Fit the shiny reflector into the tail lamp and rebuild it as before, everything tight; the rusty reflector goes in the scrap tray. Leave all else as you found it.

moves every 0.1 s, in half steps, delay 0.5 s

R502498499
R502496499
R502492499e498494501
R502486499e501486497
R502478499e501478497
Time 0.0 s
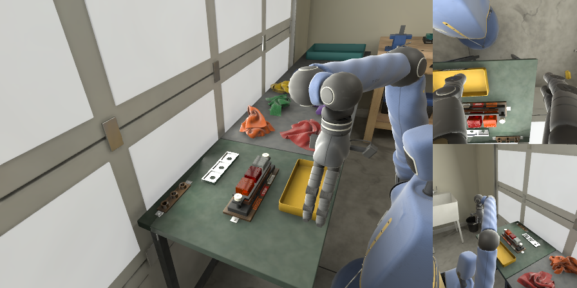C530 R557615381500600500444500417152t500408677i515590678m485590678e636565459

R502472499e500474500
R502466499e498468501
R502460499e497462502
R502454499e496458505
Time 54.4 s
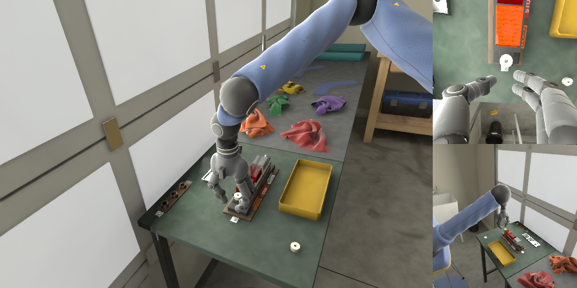C530 R497641406501600500588499453032t500472676i515526678m485527678e590515449

R443500435e434508456
R434500484e447512467
R471496539e493510504
R518498570498502501500e533508534
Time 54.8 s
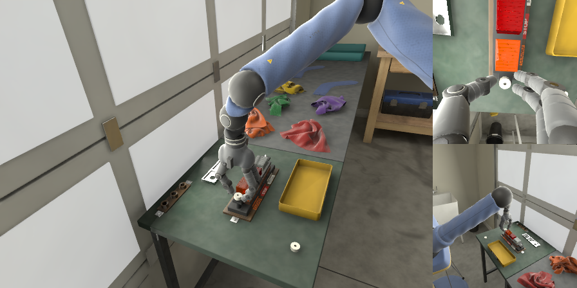C530 R506641416500600500588499453032t500472676i515527678m485527678e600515457

R543498549499516503500
R538502515501530502500
R521502493500540500500i500496499
R507498492502544499500i500499500
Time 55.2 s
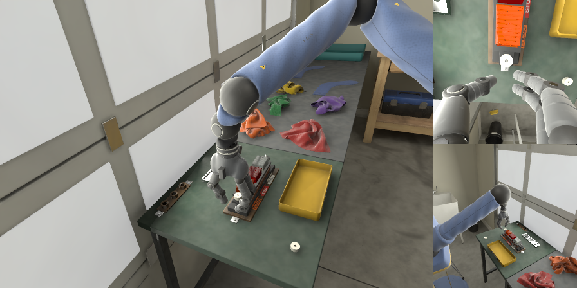C530 R497641406501600500588499453032t500472676i515526678m485527678e590515449

R503498496502530499500
R501498497500512500500
hold
hold
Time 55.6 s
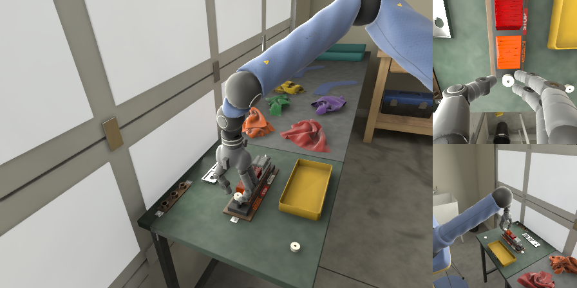C530 R503642416500600499582499443032t500472676i515527678m485527678e597516456

R500498496500464500500e500490491
R503498496500434500500
R519494501500450500500
R532494500500482500500
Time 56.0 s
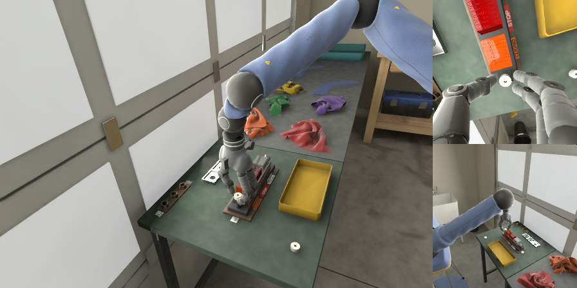C530 R504642415501600500568499426032t500472676i515527678m485527678e598519458

R508494466
R473498428t500501500e453500465
R439498431
R433500478t500505499
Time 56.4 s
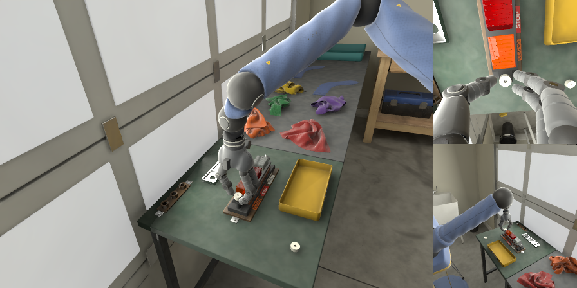C530 R504642415501600500583499445032t500472676i515527678m485527678e598516456

R470498537t500501500
R522498572498500501500
R561496555e560498547
R571498520i500491498e553492534
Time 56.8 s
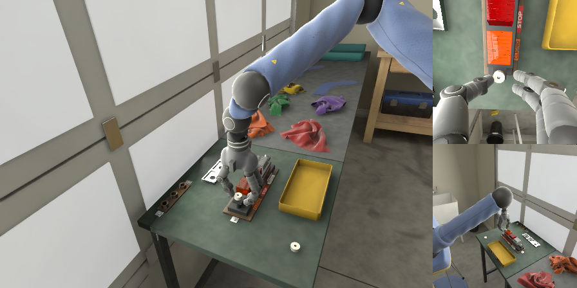C530 R505641409500600499587499451036t500468677i515526678m485527678e597515454

R529496458e504494500
R478496423i500499500e455502468
R440500433t500506499e433510455
R432502481t500504499e447514466
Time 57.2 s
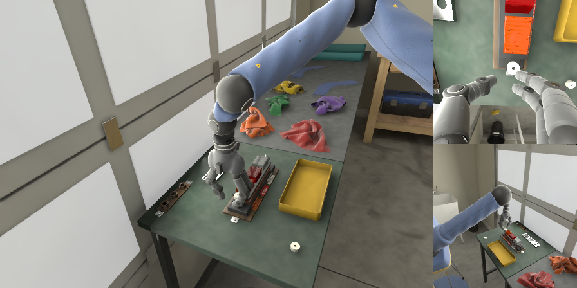C530 R498641412501600499587498451036t500472677i515535680m485527678e594516453

R471498539e493510504
R523498570e537504537
R562496554
R572496522i500491498
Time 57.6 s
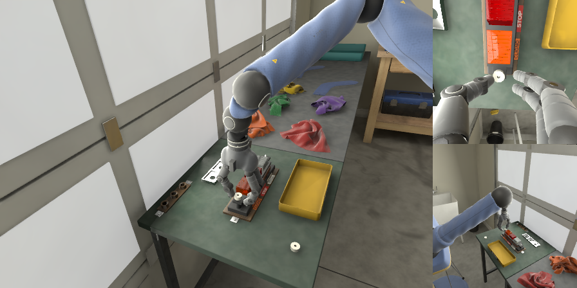C530 R505641409500600499587499451035t500469677i515526678m485527678e597514454

R530496460t500499500
R477498421i500499499
R439502431t500505499e432506451
R431502479
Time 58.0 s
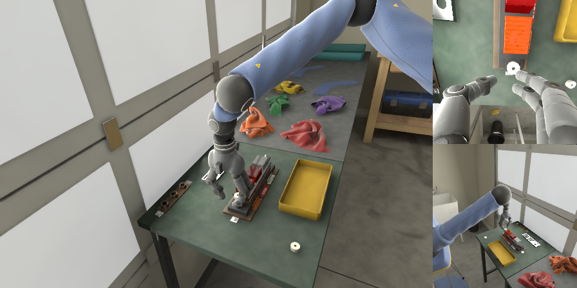C530 R498641412501600499587498451036t500473677i515534680m485527678e594516453

R470496537
R524496571
R562496554
R572498522i500492499e553494534
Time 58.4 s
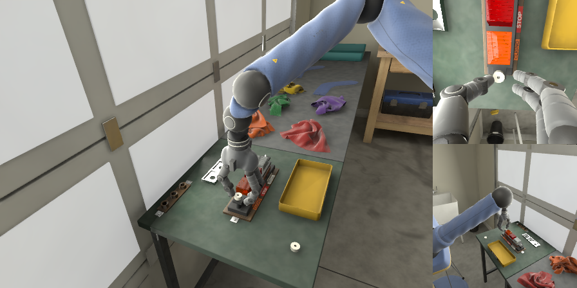C530 R505641409500600499587499451035t500468677i515526678m485527678e597515454

R530498460e505492497
R477496421i500499500e454498464
R439500431
R432502481
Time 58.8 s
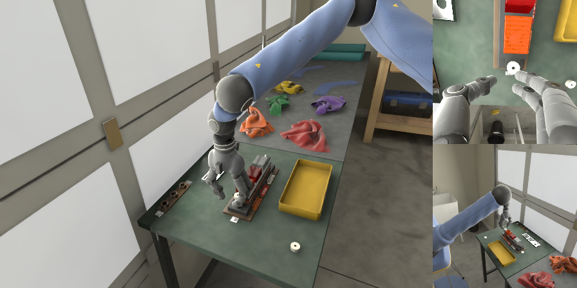C530 R498641412501600499587498451036t500472676i515534679m485527678e594516453

R471498539
R523498570
R561496553e559496545
R572498522i500492499
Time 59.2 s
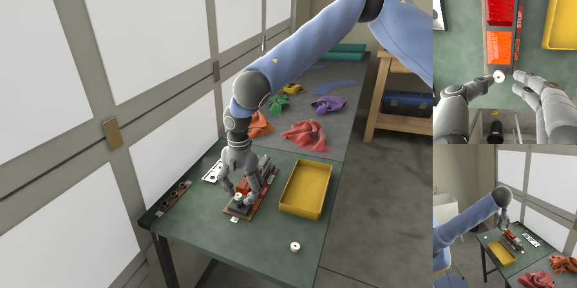C530 R505641409500600499587499451035t500469677i515526678m485527678e597514454

R530498460
R478498423i500499500
R439500431
R433500478e445510462
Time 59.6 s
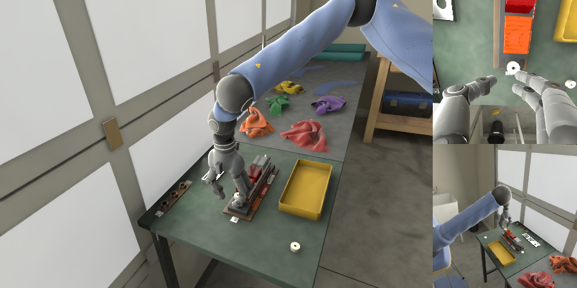C530 R498641412501600499587498451036t500472676i515534679m485527678e594516453

R470496537e493506499
R524496571e537504534
R561496555e560500547
R570500523i500492499e553496537
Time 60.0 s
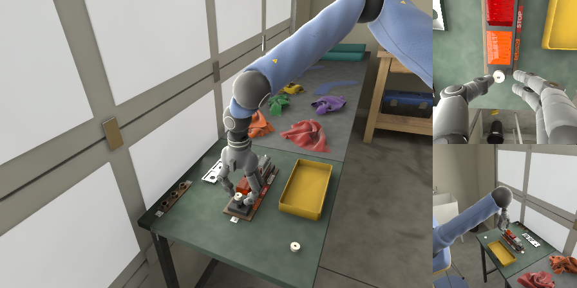C530 R505641409500600499587499451035t500469677i515526678m485527678e597515454

R530500460
R479496420i500499500
R440500430
R432500481
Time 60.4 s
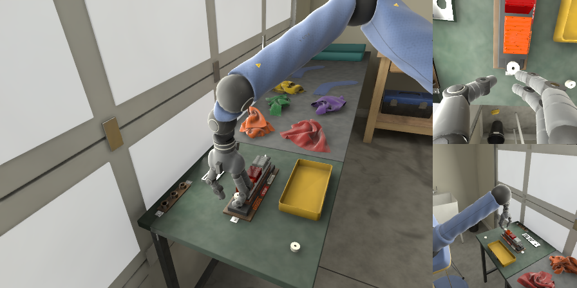C530 R499641412501600499587498451035t500472676i515534679m485527678e594515452

R470498540e493508499
R520498569498502501500e535502531
R543498549499514503500
R542502522501528502500i500492498
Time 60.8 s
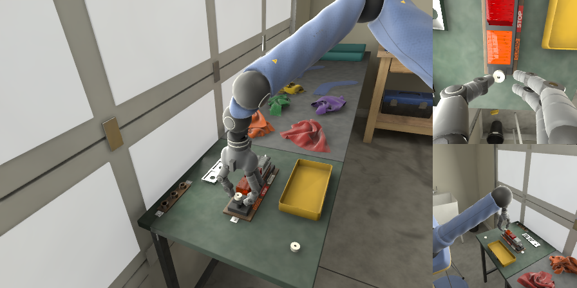C530 R505641409500600499587499451035t500469677i515526678m485527678e597514454

R523502496500540500500
R507498492502546499500
R501496493502532499500i500500501
Ri500501500
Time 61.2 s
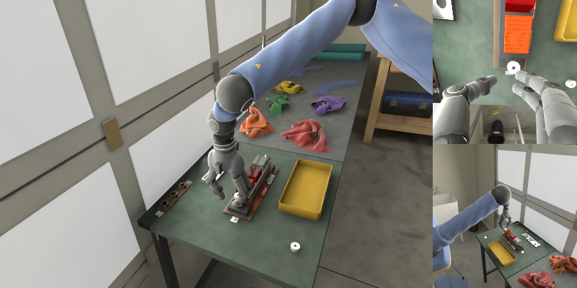C530 R498641412501600499587498451035t500472676i515534680m485527678e594515452

hold
R502498499
hold
hold
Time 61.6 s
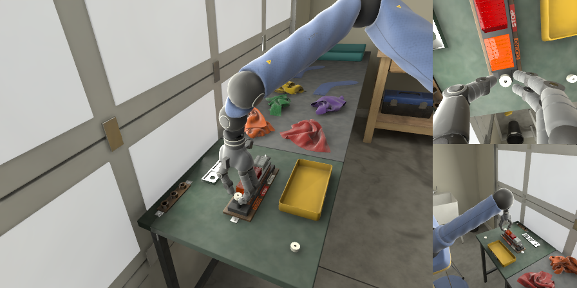C530 R504642415500600499571499429032t500472676i515526678m485527678e598518458

R499502498500498500500t500505500i500496500m500496500
R499504498500496500500
R501502497500492500500t500505500i500496500m500496500
R501496497500488500500t500505500i500496500m500496500
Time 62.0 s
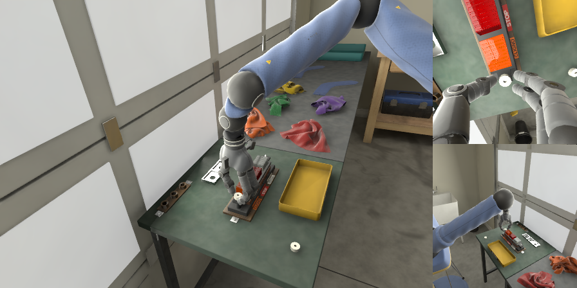C530 R504642415501600499567499426032t500472676i515527678m485527678e598518458

R501492497500486500500t500505500i500496500m500496500
R501492497500486500500t500499500i500496500m500496500e499492494
R501492497500486500500i500496500m500496500
R501492497500486500500i500496500m500496500
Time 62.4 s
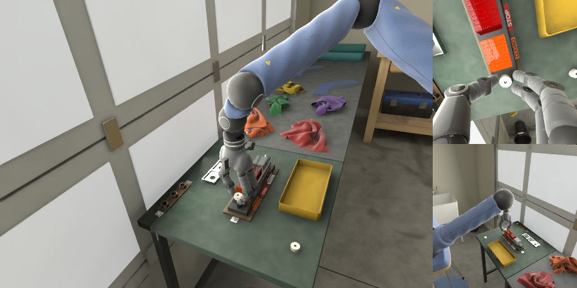C530 R504642415501600499568499427026t500476676i515524678m485524678e598519458

R501492497i500496500m500495500
R501492497i500496500m500501500
R499486498t500501500i500501500m500499500
R499480498t500505499i500498499m500496499
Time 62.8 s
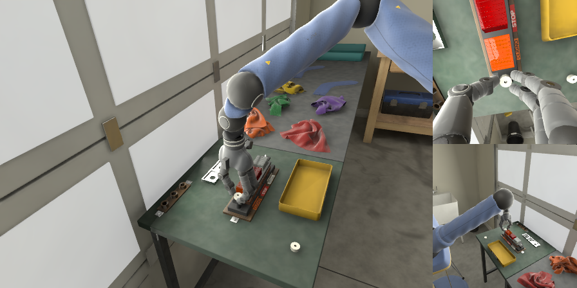C530 R504642415501600499575498433019t500478677i515520678m485520678e598517457

R501470497t500509497i500495498m500492498
R500462496500502500500t500512496i500491497m500490497
R489466492500514500500t500501501i500499501m500498501
R475480489500530500500t500500503i500499502m500498502
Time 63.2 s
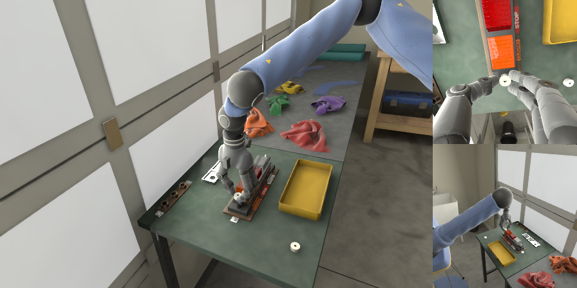C530 R504641415501600498579498438018t500477677i515516678m485517678e599516457

R456508483500550500500t500500503i500499502m500498502e455524486
R446536477500562500500t500504500i500496500m500496500
R440560474500568500500t500506500i500495500
R443572477500568500500t500506500
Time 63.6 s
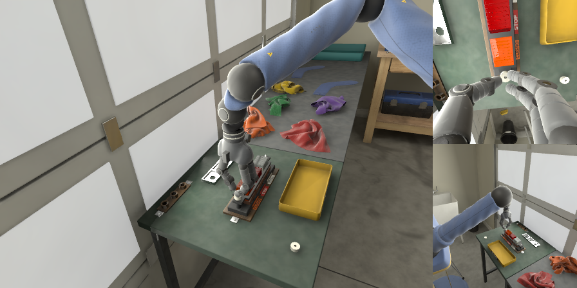C530 R503635415501600498578498438004t500485674i515512676m485511677e600514456

R456574479500556500500t500502499i500498499m500497499
R471570484501538502500t500506497i500494498m500494498e456558499
R483554491501520502500t500509496i500492497m500492497e473540501
R494534494501508502500t500510496i500492497m500492497
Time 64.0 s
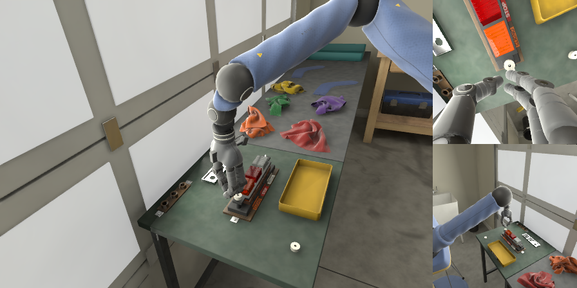C530 R495637412501600498554498416001t500486677i515510678m485508678e593518453

R498518497t500504499i500497499m500497499
R501512497t500499500i500501500m500501500
hold
hold
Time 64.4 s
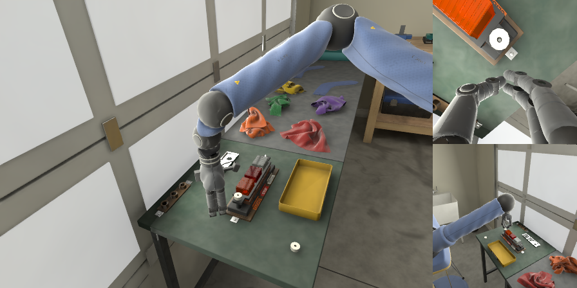C530 R485653408501600498516498401000t500491676i515506677m485505678e580532452

Rt500502500i500499500m500499500
R501498497
hold
Rt500500499i500499500
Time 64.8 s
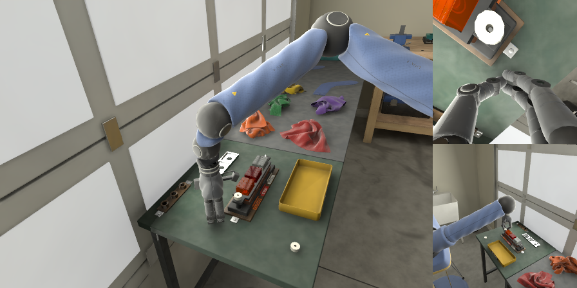C530 R484658408500600498512498401000t500492676i515505677m485505678e578535453

Rt500500499m500500499
R502498499
Rt500502499i500499499m500499499
Rt500502500
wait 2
R501478497t500499500i500501500m500501500
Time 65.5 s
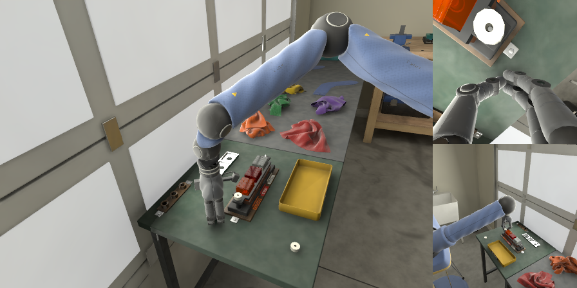C530 R484659408500600498512498401000t500491676i515505678m485505678e578535453

R503456498500496500500t500492501i500509501m500509501
R515426503500480500500t500483501i500517501m500517501
R529410507500462500500t500482500i500519500m500519500e540438494
R542414513500442500500m500513500e550430495
R550436516502428499500i500507500e549440498
R553460516502424499500t500498500e548454503
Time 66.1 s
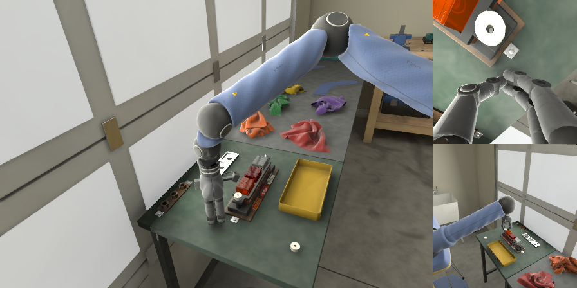C530 R484658408500600498512498401000t500492676i515506678m485506677e579535453

R551476517501426497500e544464505
R545488514501434497500e535474506
R535496510500448500500e526484506
R523506503500470500500
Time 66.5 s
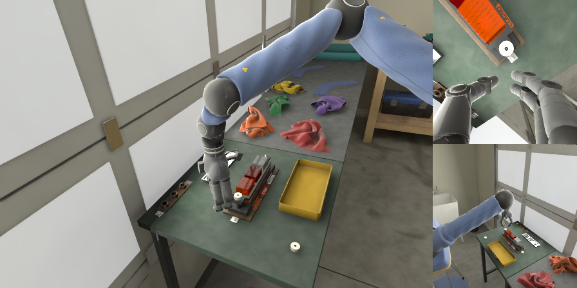C530 R490641410500600498538498407028t500474676i515524678m485524678e587522452

R509508500500488500500
hold
hold
hold
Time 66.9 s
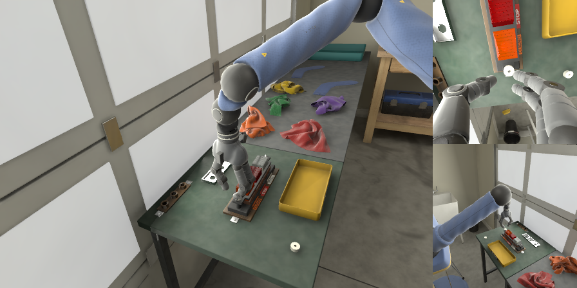C530 R501635414501600499580499440032t500472676i515526678m485526678e598513453

hold
hold
R502510499502498499500
R502520499
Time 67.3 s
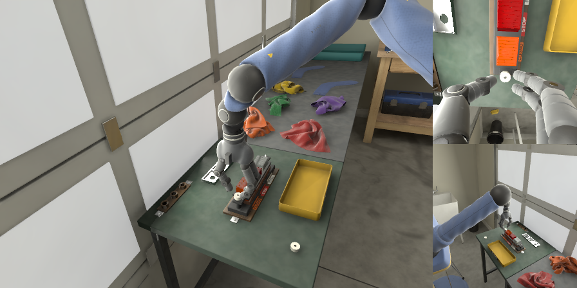C530 R503637415501600499588499452032t500472676i515526678m485526678e600512454

R499520498
R496514497
R488506500
R475500496
R462496464
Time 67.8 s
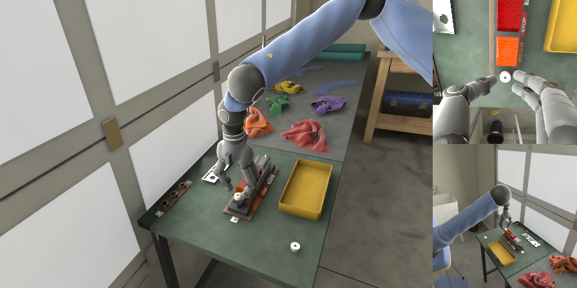C530 R504638415501600499588499452032t500472676i515526678m485526678e599513454

R463496434e454502462
R503498443i500492498
R553496480
R572494535i500499500
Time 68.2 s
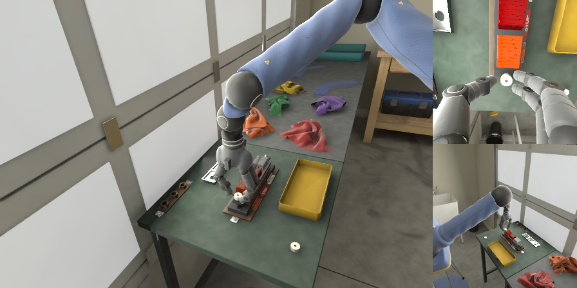C530 R502641415501600499588499453032t500472676i515526678m485526678e597515454

R559496568
R528500555e533504527
R505506518t500507499
R479502459501500497500
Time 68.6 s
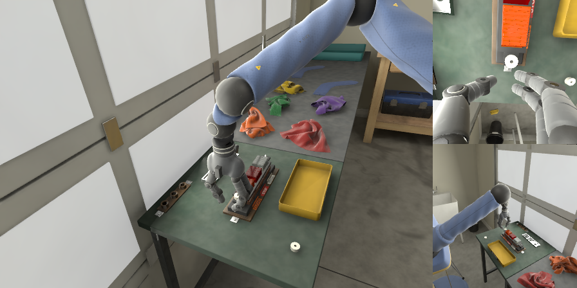C530 R498641406502600500588498453032t500472676i515528678m485526678e591515449

R462498423t500505499
R442500436
R435500481e446512464
R470498537t500499500e490506499
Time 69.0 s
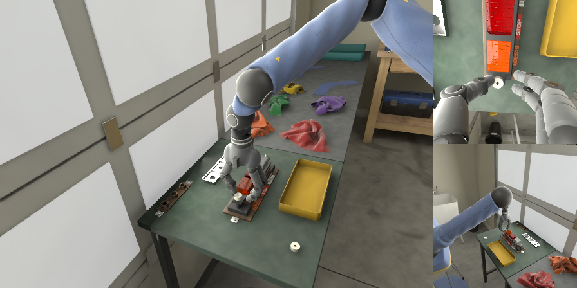C530 R509641416500600499588500453036t500468677i515527678m485526678e602514458

R520496569e535502533
R559494556e559498548
R569498521i500491498e553498537
R529498458i500496499e505498502
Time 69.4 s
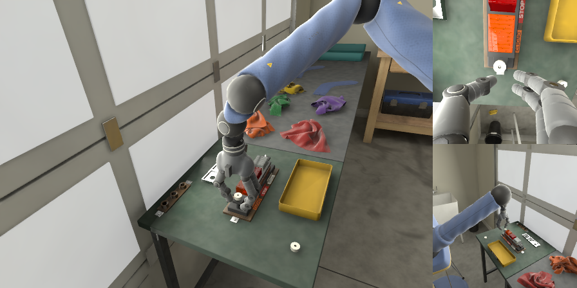C530 R501641406501600500588499453031t500473676i515527678m485526678e593515451

R479498420e455502468
R441500435e433508455
R432500481
R471498539
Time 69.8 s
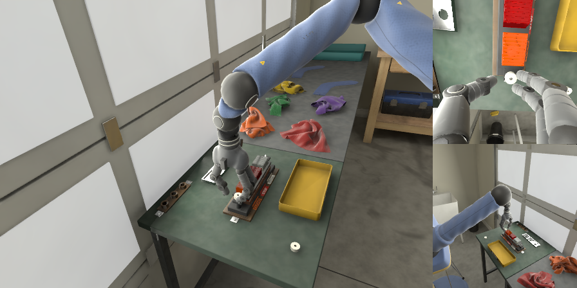C530 R502641416501600499588498452033t500473676i515530679m485526678e598514454

R523496570
R561494555
R568498519e552494535
R529498458e505494497
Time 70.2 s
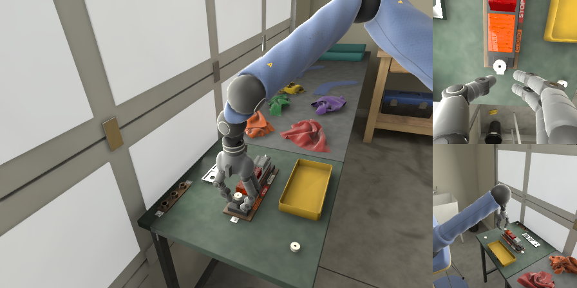C530 R501641406501600500588499453032t500471676i515526678m485526678e593514450

R479498422e458500466
R442500436e436508455
R433500482e447512467
R471498539
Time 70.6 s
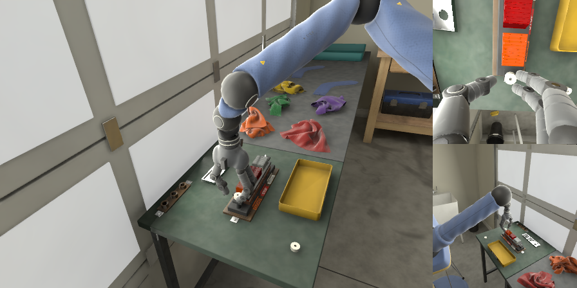C530 R503641416501600499588498452033t500472676i515529678m485526678e598515455

R523496570
R561494555
R568498519
R529498458e504496500
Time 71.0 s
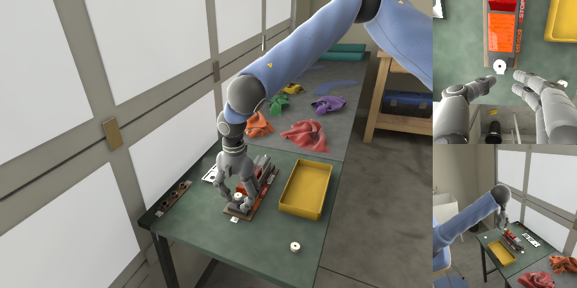C530 R501641406501600500588499453032t500471676i515526678m485526678e593514450

R479498422e457498464
R443500435e435506454
R433500482e447512466
R471498539
